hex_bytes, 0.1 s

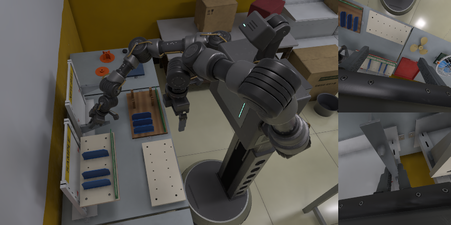R -391 1141 798, -56 82 -11, 20 0 -98, 15. L 44 735 562, 0 100 0, 33 0 -94, 110. Base. Camera 1287, 2 79 62, 100 -3 0

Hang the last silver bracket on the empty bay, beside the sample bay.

80A7FE80D800800800FFF800800800800800800000800800800
